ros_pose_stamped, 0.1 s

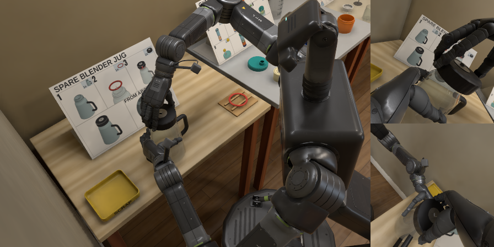R 468 -58 194, 0 0 -100, 41 91 1, 95, tips 16 -9 124, 21 103 125, 4 99 126, -13 96 122, -27 92 108. L 477 -51 101, -19 -91 -38, -98 20 0, 96, tips 15 14 122, 21 -108 123, 4 -105 125, -12 -105 122, -28 -100 104. Base. Camera 233 612 940, 16 -65 -75, -99 -15 -8
right_pose: {position: {x: 0.4684, y: -0.0584, z: 0.1942}, orientation: {x: 0.207, y: 0.978, z: 0.003, w: 0.002}}
right_gripper: {position: 0.0954}
right_thumb: {thumb_x: 0.0161, thumb_y: -0.0090, thumb_z: 0.1240}
right_index: {index_x: 0.0209, index_y: 0.1033, index_z: 0.1250}
right_middle: {middle_x: 0.0038, middle_y: 0.0994, middle_z: 0.1258}
right_ring: {ring_x: -0.0126, ring_y: 0.0961, ring_z: 0.1221}
right_little: {little_x: -0.0270, little_y: 0.0920, little_z: 0.1081}
left_pose: {position: {x: 0.4769, y: -0.0511, z: 0.1007}, orientation: {x: 0.524, y: -0.643, z: 0.354, w: 0.433}}
left_gripper: {position: 0.0960}
left_thumb: {thumb_x: 0.0148, thumb_y: 0.0139, thumb_z: 0.1222}
left_index: {index_x: 0.0212, index_y: -0.1078, index_z: 0.1233}
left_middle: {middle_x: 0.0040, middle_y: -0.1050, middle_z: 0.1253}
left_ring: {ring_x: -0.0122, ring_y: -0.1046, ring_z: 0.1218}
left_little: {little_x: -0.0276, little_y: -0.1005, little_z: 0.1042}
base: {forward: 0.0000, left: 0.0000, turn_left: 0.000}

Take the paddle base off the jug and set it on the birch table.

right_pose: {position: {x: 0.4697, y: -0.0604, z: 0.1932}, orientation: {x: -0.012, y: 1.000, z: 0.003, w: 0.000}}
right_gripper: {position: 0.0800}
right_thumb: {thumb_x: 0.0143, thumb_y: 0.0267, thumb_z: 0.1272}
right_index: {index_x: 0.0200, index_y: 0.0843, index_z: 0.1291}
right_middle: {middle_x: 0.0052, middle_y: 0.0865, middle_z: 0.1257}
right_ring: {ring_x: -0.0126, ring_y: 0.0949, ring_z: 0.1221}
right_little: {little_x: -0.0279, little_y: 0.0954, little_z: 0.1065}
left_pose: {position: {x: 0.4762, y: -0.0516, z: 0.0996}, orientation: {x: 0.523, y: -0.644, z: 0.353, w: 0.433}}
left_gripper: {position: 0.0902}
left_thumb: {thumb_x: 0.0113, thumb_y: -0.0172, thumb_z: 0.1262}
left_index: {index_x: 0.0214, index_y: -0.0913, index_z: 0.1276}
left_middle: {middle_x: 0.0040, middle_y: -0.0953, middle_z: 0.1262}
left_ring: {ring_x: -0.0120, ring_y: -0.0995, ring_z: 0.1229}
left_little: {little_x: -0.0275, little_y: -0.1005, little_z: 0.1041}
base: {forward: -0.0002, left: 0.0000, turn_left: 0.000}
